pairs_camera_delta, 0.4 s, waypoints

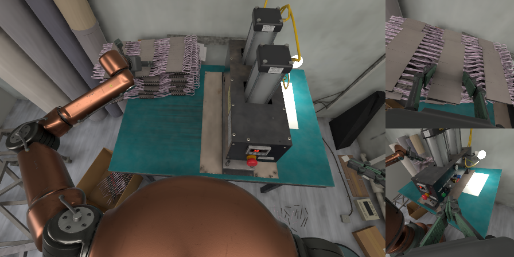R 493 110 568, -51 -40 76, 81 -52 27, 0. L -246 -311 916, 13 -31 94, 99 0 -14, 79. Camera 1637, 0 -46 -89

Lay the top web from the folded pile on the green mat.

R: position x=+0 y=+0 z=+0 grip=+1 | L: position x=+0 y=+6 z=-4 rotation rx=+0.1 ry=+0.2 rz=-0.2 grip=-6
